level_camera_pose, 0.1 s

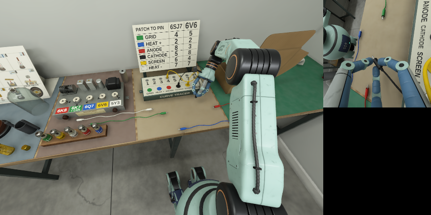R 208 543 460, -37 73 -57, 15 65 74, 13, tips 0 -19 146, 12 3 144, -11 4 144. Base. Head -10 56. Camera 621, 0 83 56, 100 0 0
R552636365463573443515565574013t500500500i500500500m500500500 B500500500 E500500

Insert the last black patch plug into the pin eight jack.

R549624368453582467505540592000i489499495m510499495
